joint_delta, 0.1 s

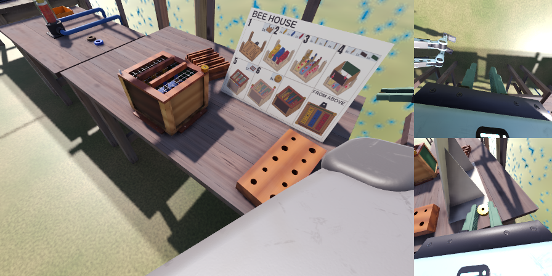R joints 111 121 -101 86 -20 46 -86, 322 -710 133, 85 19 -50, 22 -98 0, 23. L joints 150 62 -94 96 108 -111 -40, 469 384 315, 0 -1 -100, 97 22 0, 30. Torso joints 382. Base. Head -29 52. Camera 189 -36 478, 55 -30 -78, -48 -88 0

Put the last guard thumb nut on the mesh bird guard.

R473575531612490497512496 B500500500 E500500
